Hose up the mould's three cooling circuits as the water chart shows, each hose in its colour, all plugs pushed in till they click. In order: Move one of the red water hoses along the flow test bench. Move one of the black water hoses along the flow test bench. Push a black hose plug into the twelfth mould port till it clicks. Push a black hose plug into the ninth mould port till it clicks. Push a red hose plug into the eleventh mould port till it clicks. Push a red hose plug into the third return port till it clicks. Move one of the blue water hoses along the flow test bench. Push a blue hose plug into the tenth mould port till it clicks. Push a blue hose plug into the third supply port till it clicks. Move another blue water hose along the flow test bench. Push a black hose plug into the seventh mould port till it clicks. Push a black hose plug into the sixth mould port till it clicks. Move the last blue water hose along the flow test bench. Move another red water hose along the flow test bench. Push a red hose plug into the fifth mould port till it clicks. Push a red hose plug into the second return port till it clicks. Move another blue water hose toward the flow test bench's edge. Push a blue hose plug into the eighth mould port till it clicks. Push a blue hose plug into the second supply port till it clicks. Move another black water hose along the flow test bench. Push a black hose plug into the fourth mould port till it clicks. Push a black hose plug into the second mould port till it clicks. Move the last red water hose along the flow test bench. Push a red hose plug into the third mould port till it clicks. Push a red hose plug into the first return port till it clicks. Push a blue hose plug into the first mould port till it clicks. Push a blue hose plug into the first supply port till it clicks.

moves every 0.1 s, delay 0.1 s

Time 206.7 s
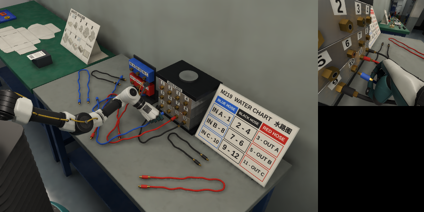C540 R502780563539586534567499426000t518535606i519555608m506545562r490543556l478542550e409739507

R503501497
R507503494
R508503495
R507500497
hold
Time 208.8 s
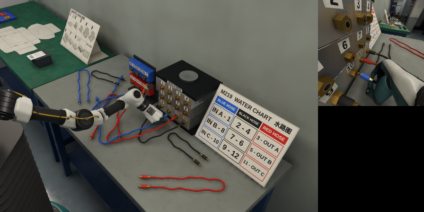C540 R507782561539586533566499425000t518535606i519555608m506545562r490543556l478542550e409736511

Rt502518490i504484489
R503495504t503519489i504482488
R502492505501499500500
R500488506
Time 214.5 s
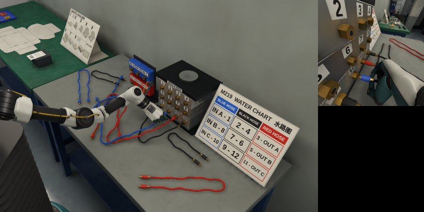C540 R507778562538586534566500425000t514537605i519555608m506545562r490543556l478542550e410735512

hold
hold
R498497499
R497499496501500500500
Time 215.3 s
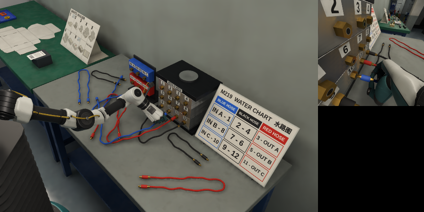C540 R507780561538586534566501425000t515536605i519555608m506545562r490543556l478542550e410736510

hold
hold
Rt503509496
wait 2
R497499498
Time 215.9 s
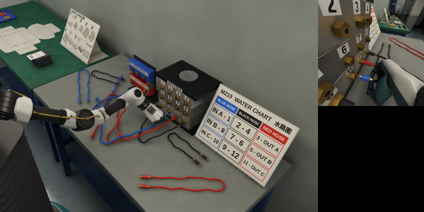C540 R507780560538586534566501425000t516535606i520555609m506545562r490543556l478542550e411736510

R496500498
R497500500
R499498502
R501497502
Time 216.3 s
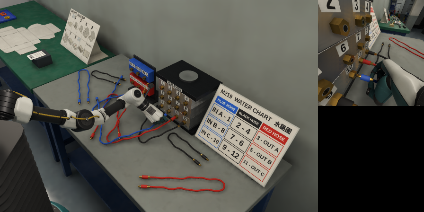C540 R507780561538586534566501425000t516535606i520555609m506545562r490543556l478542550e410736510

R501497502
R502497503
R502497502
R500494503t503511495i501489493
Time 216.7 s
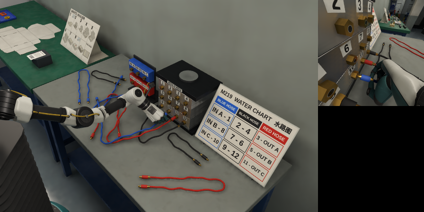C540 R508781562538586534565501424000t515536606i520555609m506545562r490543556l478542550e410734514

R499491504t504513494i502487492
R498489505t504514493i501486491
R497488506t504516491i501484489
Rt505517490i504483488
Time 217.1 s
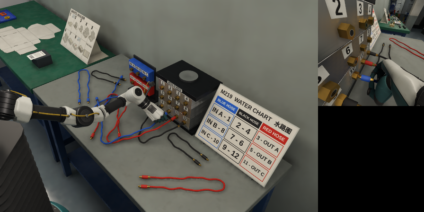C540 R508778562538586534565501424000t515536605i519555609m506545562r490543556l478542550e410734514

Rt505518490i504482487
hold
hold
R498494503
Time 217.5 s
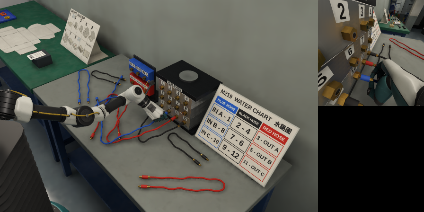C540 R508778563538586534565501424000t515536605i519555609m506545562r490543556l478542550e410734514

R498493505
R499493508
R502494510
R504494512
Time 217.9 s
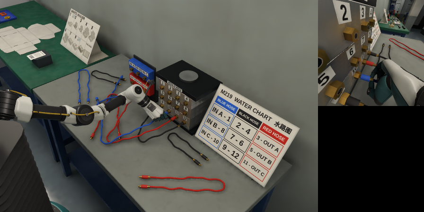C540 R508778564537587533565501424000t515537605i518556609m506545562r490543556l478542550e409732517

R505493514
R505494514
R505494515
R505493515
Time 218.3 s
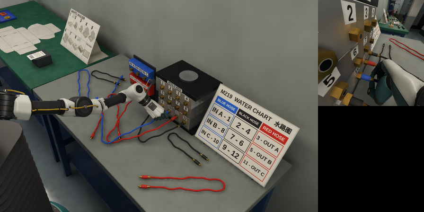C540 R509778565538587532564501423000t514538604i518557609m506545562r490543556l478542550e408723526

R500501502500500500500
hold
hold
hold
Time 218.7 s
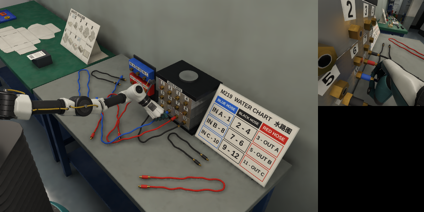C540 R508779565538587531563500422000t515538603i519556607m506545562r490543556l478542550e408727524

R501497504500498500500
R500497504
R499497503
hold
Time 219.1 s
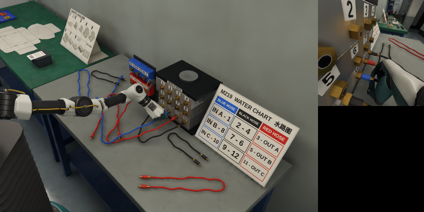C540 R508779565538587531563500423000t515538604i519556608m506545562r490543556l478542550e408727523

R498497501
hold
hold
R499497504
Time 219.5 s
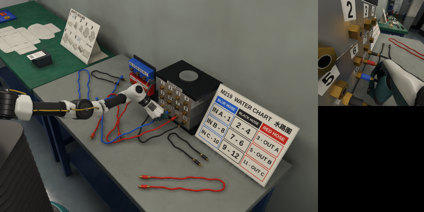C540 R508779565538587531563500423000t515538604i519556608m506545562r490543556l478542550e409729521

R500497507
R501496509
R501496511
R501496511
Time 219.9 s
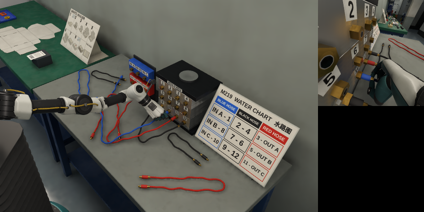C540 R508779565538588530563500422000t515538603i518557608m506545562r490543556l478542550e408722528

hold
hold
hold
R500495510t505514494i504483490m500500501r500500501l500500501
R500494511t504505499i502492495m500499505r500500503l501498502
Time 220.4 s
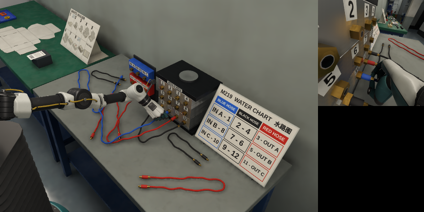C540 R508779565538587531562500422000t515538603i518557608m506545562r490543556l478542550e408719530

R500493511t503495504i500503499m500499509r500498507l501497505e500504497
R500492510t503492503i499507500m500501508r500498508l501498507e501506495
R501492509t504491504i499506501m500500507l500499506e501503497
R500494506t506490504i499504500r500499504e501502498
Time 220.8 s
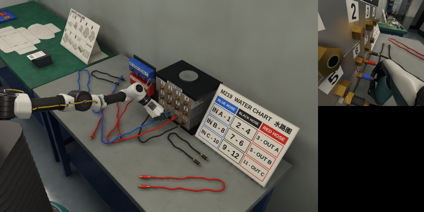C540 R509777567538587532564501423006t515534605i517565608m506544571r490541563l479539557e408721528

R498497501501497499500t501497501m500500502r500500503l500500502e502514489
R496498500502495498500t500498500i500500499m500500502r500500502
R495498499502496498500t500498500i500499499
Rm499500502r500499500
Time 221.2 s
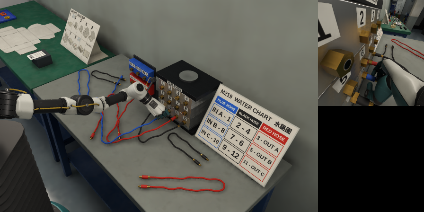C540 R510777569538586535567501426010t518531606i517567608m506544574r490541567l478539560e409728522

Ri500498500
Rt499497501i500497500
Rt499502501i500500499r500500499
Rt499503501i500501500m501500500
Rt499503500
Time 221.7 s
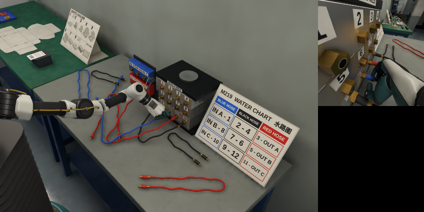C540 R510777568538585536567501426010t518531607i517567608m506543575r490540566l478539560e409728522

Rt500502499
Rt500502500
hold
Rt500498499i500497499
Rt501504497i501492497m500500498r500501498l500500498
Rt502510494i503486494m500500497r500500497l501500497
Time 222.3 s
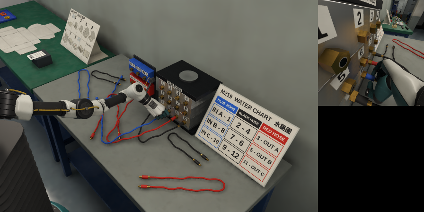C540 R509777568538586535567501426006t518534605i517566607m507543574r490540565l478539559e409728522

Rt502515492i503483491m500500497r500500497
Rt502511494i503486492m500500497r500500497l501501497
Rt501513494i503484492m500500497r500500497
Rm500500497r500500497l501500498
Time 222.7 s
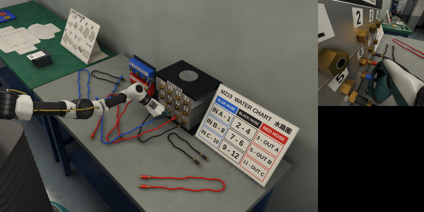C540 R510777568538586535567501426002t518538604i518564607m507544569r490540561l479540555e409729522

Rt501512493m500500497r500501497l500500498
Rm500500497l500500498
Rm500500497r500501497l500500498
hold
Rt501509495i502487493l500501499
R497499499t500503498i501495498m500500501r500500501l500501500
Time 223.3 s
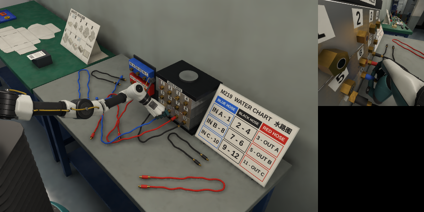C540 R510777568538585535567501426001t518538604i518564607m507544565r490541557l478541552e409728522

R498499498t500499500i500501500l500500501
R499499497t500498500i500502500
R499498496
R499497496
R499495496i500499500
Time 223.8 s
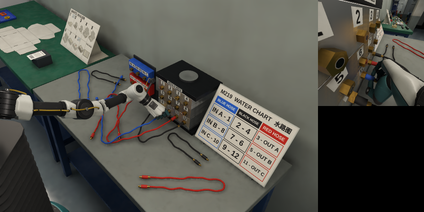C540 R510777568538586535567501426004t518536604i518566607m507544566r490541558l478540553e409729521

R497493496t500499501
R496490495
R495489494t500498500m500500501r500500501l500500501
R495488495t500497500m500500503r500500502l500500502
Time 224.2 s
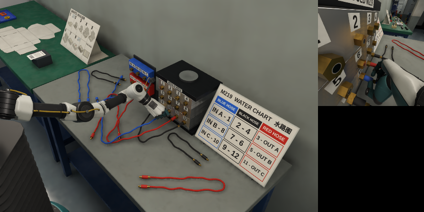C540 R509775566538585535567501426005t518534605i518565607m507544566r490541559l478540553e410731517

R495490496t500496500m500500506l500500503
R495492497t500496501m500500506r500500502l500500503
Rr500500502l500500503
Rm500500502r500500502
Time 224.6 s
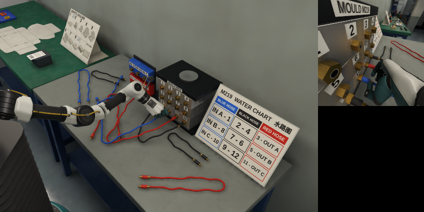C540 R508772565538585535567501426010t518530606i518565607m507543572r490541561l478540557e411733513

Rm500500502r500500502
Rr500500502l501500501
Rr500500502
Rr500500502
R498497498l500499501
R498497497r500499501
Rr500499501
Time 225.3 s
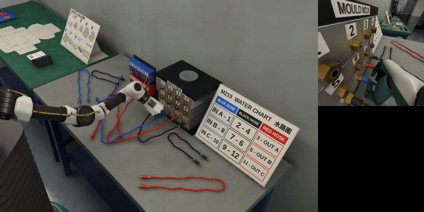C540 R508772565538585535567501426010t518529606i518565607m507543574r490541565l478539559e411733513

hold
hold
R492495497i500499500
R483492496
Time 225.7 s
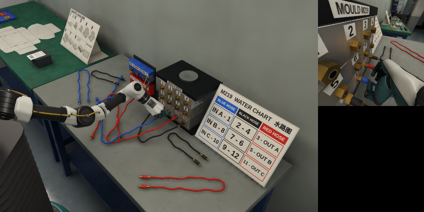C540 R508772565538585535567501426010t518529606i518565607m507543574r490540566l478539559e411734511

R469491500500498500500
R458492507499495500500
R451494514499489501500
R448496519499485502500
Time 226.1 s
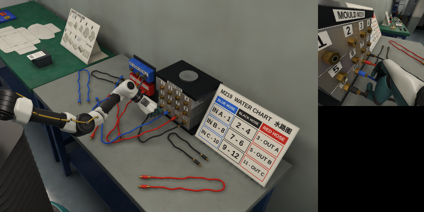C540 R494769566537586536571500429010t518529606i518564607m507543574r490540566l478539559e410741501

R450498520498483502500
R453499520498481502500
R456499520498480502500
R458499519498481502500
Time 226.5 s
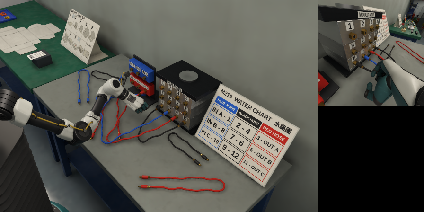C540 R474769575525587542586500449010t518529606i518564607m507543574r490540566l478539559e407746495

R460499518497481501500
R461498517497481501500
R463498517498481501500
R464498517498481501500
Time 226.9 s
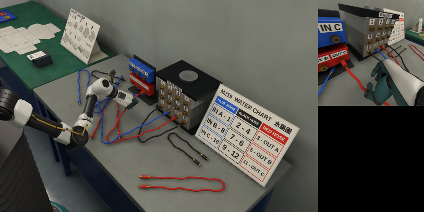C540 R457769583512589543597500475010t518529606i518564607m507543574r490540566l478539559e403750494

R462499517498481500500
R460499518498481500500
R459499519498481500500
R459498520498481500500
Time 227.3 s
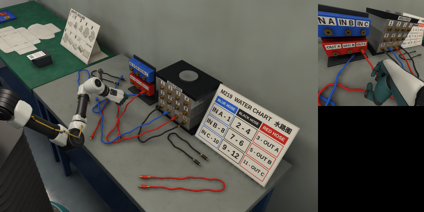C540 R441769591499591542600500502010t518529606i518564607m507543574r490540566l478539559e396755497

R456499521498481500500
R456502520498482499500
R459504519498484499500
R463507517498487500500
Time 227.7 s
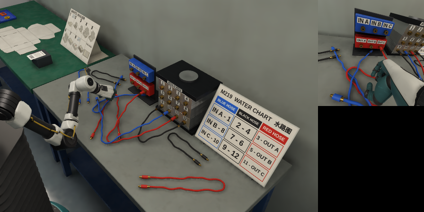C540 R423770599490592537596499528010t518529606i518564607m507543574r490540566l478539559e383760504

R473509512499492500500
R483510506
R492508502
R496504501
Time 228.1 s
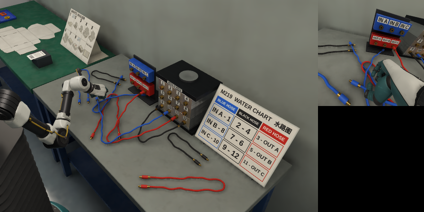C540 R413775604486593534593500538010t518529606i518564607m507543574r490540566l478539559e376762506

R497501500
hold
hold
hold
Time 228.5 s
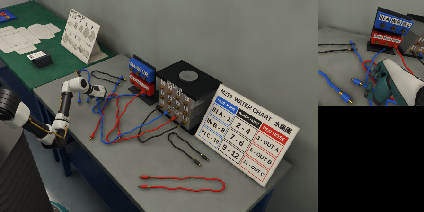C540 R412776604486593535593500538010t518529606i518564607m507543574r490540566l478539559e375763506

hold
hold
R500499500
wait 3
R495507505498501499500
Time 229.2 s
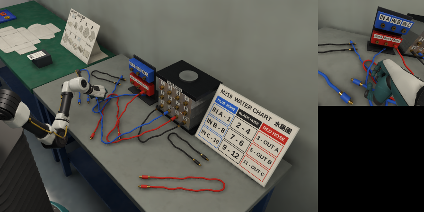C540 R413776604486593535593500538010t518529606i518564607m507543574r490540566l478539559e375763507

R492515510495503498500
R490518512492505497500
R492516511490506496500
R494516507492505496500
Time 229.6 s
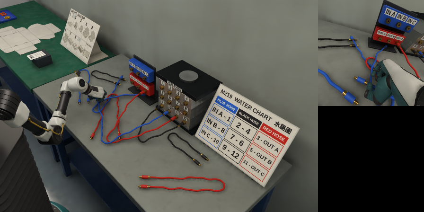C540 R410783609491596525595500532010t518529606i518564607m507543574r490540566l478539559e367761515

R497514503495503497500
R499511500498501499500
R499507500
hold
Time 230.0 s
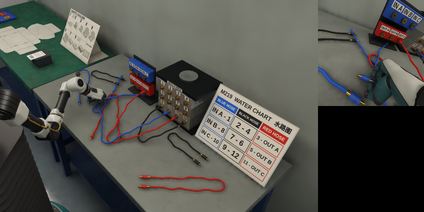C540 R410789610494598521596500529010t518529606i518564607m507543574r490540566l478539559e364761517

hold
hold
Rt500505500i501495500
hold
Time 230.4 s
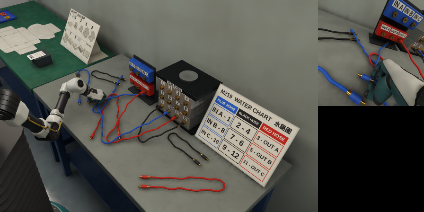C540 R410789610494598521596499529008t518530606i518564608m507543574r490540566l478539559e364761517

hold
Ri500495500
Rt500499499i500497499
Rt501507496i502490495m500500497r500501498l501501498
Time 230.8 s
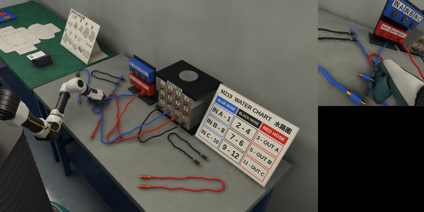C540 R410789610494598521596499529003t518533606i518560608m507543574r490540566l478539559e364761517

Rt501515492i503485491r500500497
Rt502517491i503484490m500500497r500500497l501500497
Rt501514493i502487493m500500497r500500497l501500498
Rt501509495i501490495m500500497r500500497l501500498
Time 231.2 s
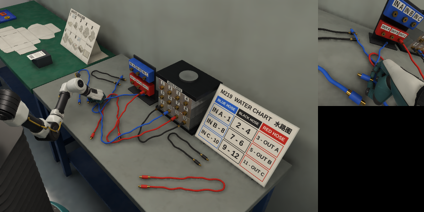C540 R409789610494598521596500529002t518534606i519558608m507543570r490540562l479539556e364761517

Rt500508496i501491496m500500497r500500497l500500498
Rm500500497r500500497l500500498
Rm500500497l500500498
Rm500500497r500501497l500501498
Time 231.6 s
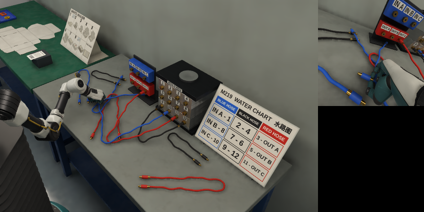C540 R409789610494598521596500529000t518535606i519557607m507543566r491540559l479540554e364761517

R500494499
R500485499t501508496i502492496m500501498l500501498
R503475498501503500500r499501499
R507468496502508500500
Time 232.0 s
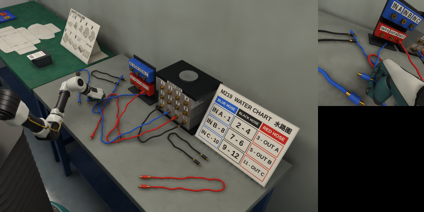C540 R410784609494597522596500528000t518535606i520557607m507544564r490541557l479541551e365760518

R512467494503512501500
R516469493504515501500m500501499r500502499l500501500
R519472492504516501500
R520474492504516500500
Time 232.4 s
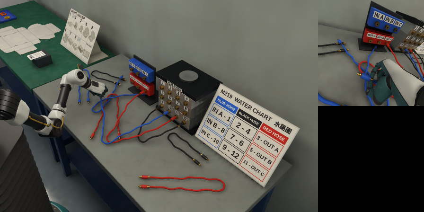C540 R417772607498596528600500508000t518535606i520557607m507545563r490543556l478542551e369758521

R520474492504516500500
R521474491504517500500
R523472490504516499500
R526471489504515499500
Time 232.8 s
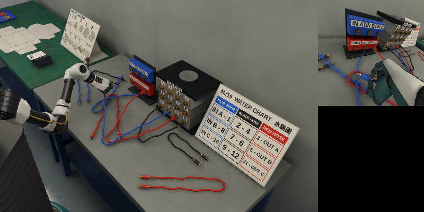C540 R427762604505594533599500485000t518535606i520556607m507545563r490543556l478542551e375754524

R526470490503512499500
R524473491502508499500
R517479493501505499500
R507488496
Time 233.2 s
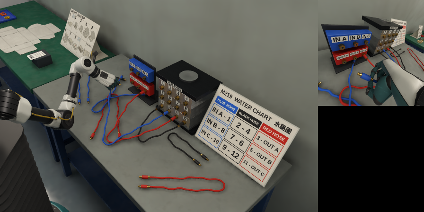C540 R437752600511593535596500472000t518535606i520556607m507545563r490543556l478542551e383749526

hold
R498498499
hold
hold
hold
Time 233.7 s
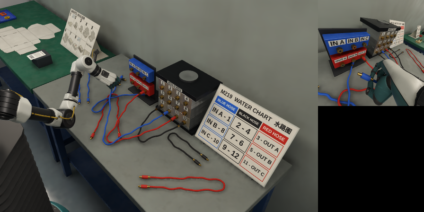C540 R437751600511593535596499471000t518535606i520556607m507545563r490543556l478542551e383748526

B502499504
R499498499 B504497509
B504497509
hold
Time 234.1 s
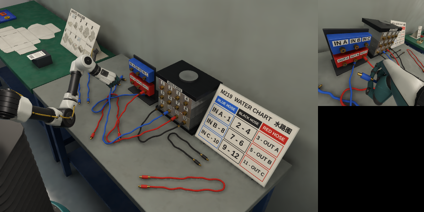C540 R436751604510593535596499473000t518535606i520556607m507545563r490543556l478542551e383748529

hold
hold
hold
hold
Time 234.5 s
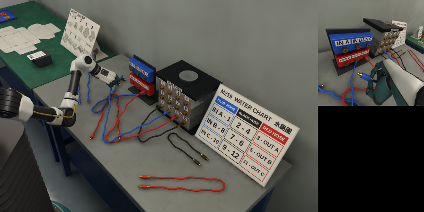C540 R436751604511593535596499473000t518535606i520556607m507545563r490543556l478542551e383748529

hold
hold
hold
hold
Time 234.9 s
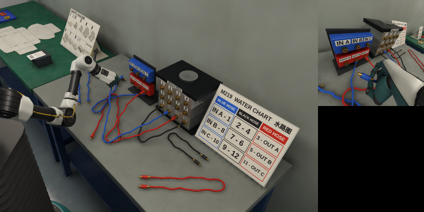C540 R436751604510593535596499473000t518535606i520556607m507545563r490543556l478542551e383748529

R512498495501504500500
R525498491502509499500
R533498488504514499500
R532498488505516498500
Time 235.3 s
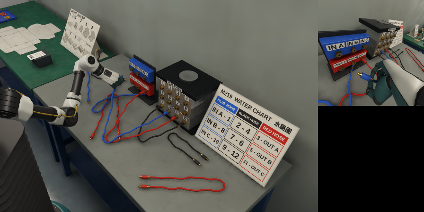C540 R445751601515592537593500462000t518535606i520556607m507545563r490543556l478542551e388746527

R529498489505517498500
R525498491504518497500
R524498493504519497500
R524499495504518497500
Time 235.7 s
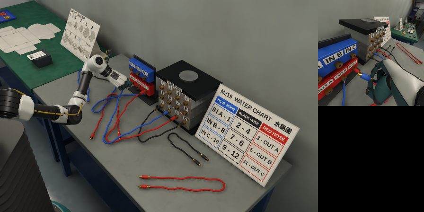C540 R458751598528589537580500440000t518535606i520556607m507545563r490543556l478542551e392742529

R523501499504516497500
R519504502503513497500
R513504504502508498500t501509496i500491496
R509502505501504499500t501508496i500492496
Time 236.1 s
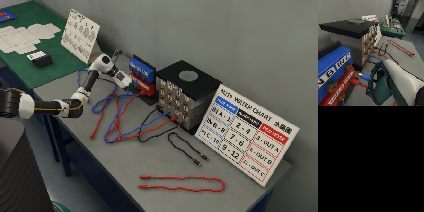C540 R467753598538586534567500426000t517536606i519556607m507545563r490543556l478542551e392737534

R505500504500502499500
R502499501
R500499500
hold
